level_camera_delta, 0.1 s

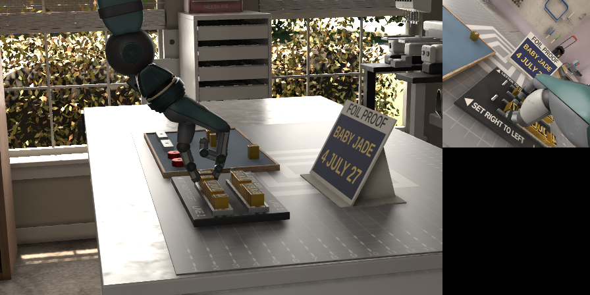R -32 304 1172, 0 100 2, 99 0 16, 7, tips 15 31 124, 15 61 126, 7 45 63. Base. Camera 348, 0 22 98, 100 2 0

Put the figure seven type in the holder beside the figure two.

R500502498500500500493t501513496i502487496m500500500 B500500500
